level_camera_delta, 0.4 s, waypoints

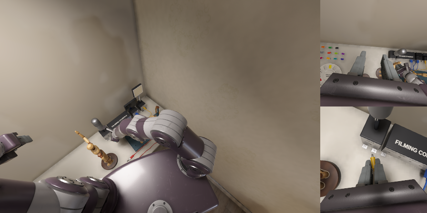R -336 854 332, -45 86 23, 18 -16 97, 11. L -525 447 144, -38 82 43, 74 0 67, 40. Base. Camera 924, 0 82 58, 100 0 0

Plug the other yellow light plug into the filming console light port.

R520495510510550498489 L500500500 B500500500
